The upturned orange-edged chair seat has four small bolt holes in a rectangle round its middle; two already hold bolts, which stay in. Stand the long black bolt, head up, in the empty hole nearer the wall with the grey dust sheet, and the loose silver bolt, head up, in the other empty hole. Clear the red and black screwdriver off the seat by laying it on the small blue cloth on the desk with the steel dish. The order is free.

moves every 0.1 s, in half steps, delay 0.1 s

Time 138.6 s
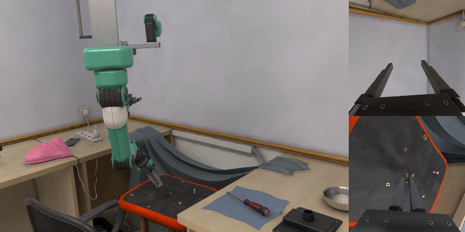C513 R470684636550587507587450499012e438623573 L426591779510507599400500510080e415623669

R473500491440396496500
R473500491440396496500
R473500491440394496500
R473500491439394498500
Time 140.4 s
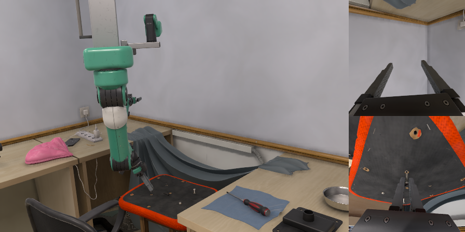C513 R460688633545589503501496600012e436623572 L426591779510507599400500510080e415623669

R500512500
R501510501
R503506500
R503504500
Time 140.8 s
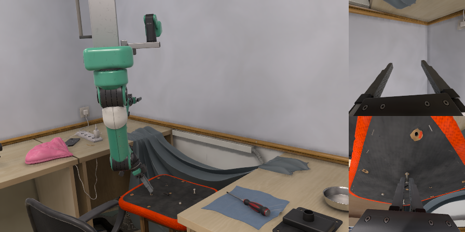C513 R460689633546589503501496600012e436623572 L426591779510507599400500510080e415623669

R504502498
R504502498
R504502501
R503502500500500497500
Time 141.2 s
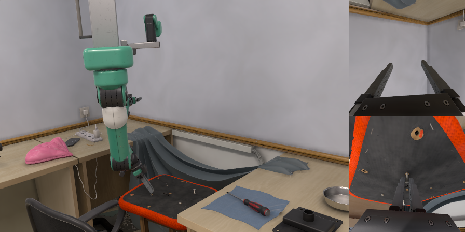C513 R461690633546589503501496600012e436623572 L426591779510507599400500510080e415623669

R501502501501500493500
R499500501501500484500
R496500502502500477500
R494500500501500473500
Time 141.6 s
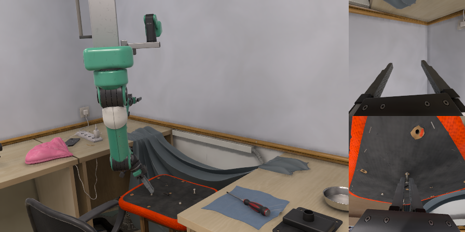C513 R461690633550586504501495600012e435623573 L426591779510507599400500510080e415623669

R494502500501500470500
R493502499499500469500
R493504499499500469500
R501498501500500508500
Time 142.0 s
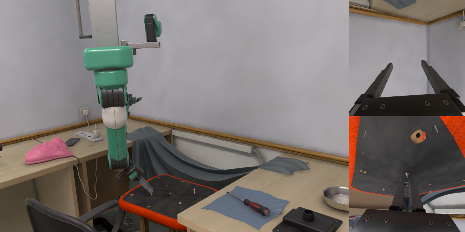C513 R460690633565576504500495600012e432622577 L426591779510507599400500510080e415623669

R504496501
hold
hold
hold
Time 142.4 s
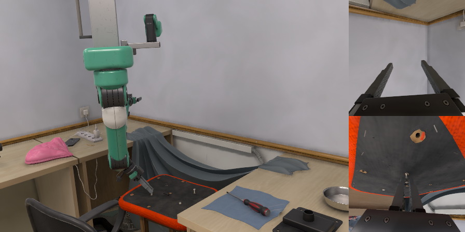C513 R460690633560580504501495600012e434622575 L426591779510507599400500510080e415623669

hold
R501498499
R500496500
R499492499500500503500
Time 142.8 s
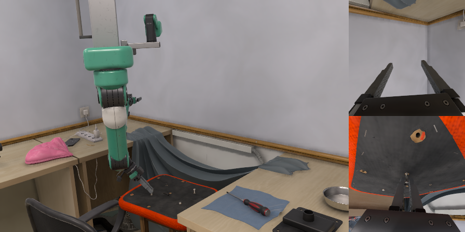C513 R460690633560580504501495600012e434622574 L426591779510507599400500510080e415623669

R499488501500500508500
R499488501499500518500
R497488500499500524500
R499492499498500523500
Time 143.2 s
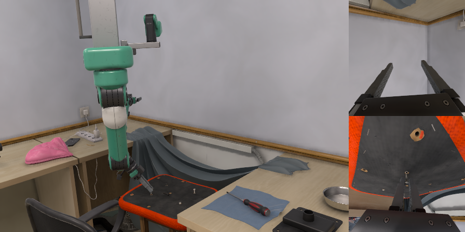C513 R460688633555583504501495600012e435623573 L426591779510507599400500510080e415623669

R499494499499500518500
hold
hold
hold
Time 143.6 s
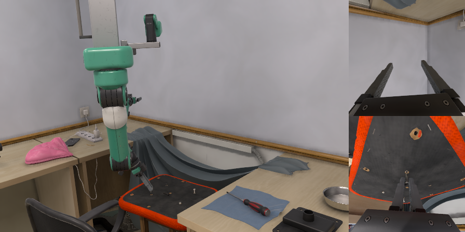C513 R460687633546588503501495600012e436623572 L426591779510507599400500510080e415623669

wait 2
R500502500501500501500
R500506500504500504500
R501510499
R501514499
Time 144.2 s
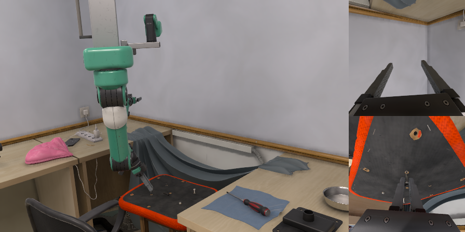C513 R460688633545589504502494600012e436623571 L426591779510507599400500510080e415623669

R501512499501500501500
R503510500
hold
R504504501
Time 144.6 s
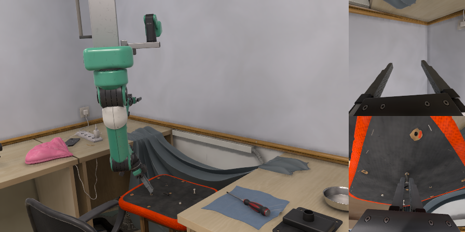C513 R460689633545589505502493600012e437624571 L426591779510507599400500510080e415623669

hold
R504502501
hold
R503502500500500497500
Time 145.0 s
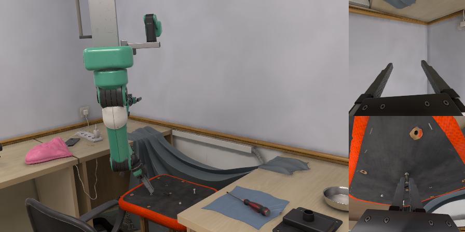C513 R461690633544589505502493600012e437623571 L426591779510507599400500510080e415623669

R501500499501500490500
R497500500501500482500
R494500500501500476500
R494502500501500470500
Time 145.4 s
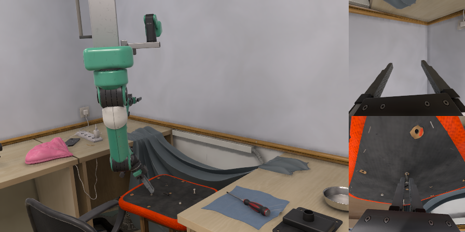C513 R461690633550586505501493600012e436623572 L426591779510507599400500510080e415623669

R494502500501500470500
R494502500500500467500
R494502500501500470500
R494502500499500469500
